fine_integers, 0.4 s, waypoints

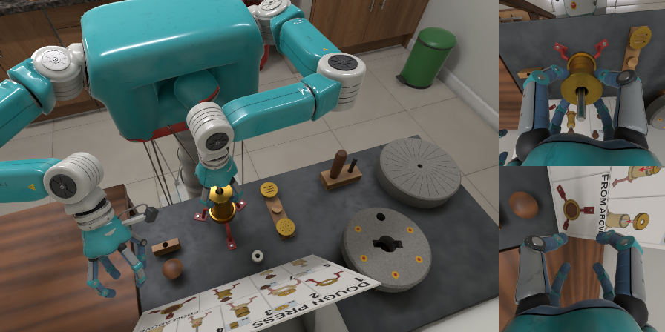R 516 -247 168, 57 4 -82, 54 -77 34, 58, tips 0 -36 123, 36 0 123, 0 36 123, -36 0 123. L 397 -20 154, 0 0 -100, -60 80 0, 54, tips 0 33 123, 33 0 123, 0 -34 123, -34 0 123. Base. Camera 772 -101 769, -55 23 -81, 38 92 0
51595,-24692,16777,26735,9755,8610,5837,0,-3572,12293,3602,0,12293,0,3605,12289,-3597,0,12310,39714,-2030,15449,10007,-29747,-42,5359,0,3293,12282,3307,0,12292,0,-3407,12296,-3386,0,12260,0,0,0

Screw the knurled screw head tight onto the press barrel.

51616,-24672,16765,26733,9755,8607,5828,0,-3523,12303,3573,0,12289,0,3623,12287,-3608,0,12304,39795,-1943,15519,4622,-31050,-11,3882,0,2479,12031,2106,0,11992,-50,-2121,11999,-2188,0,11959,0,1,-4
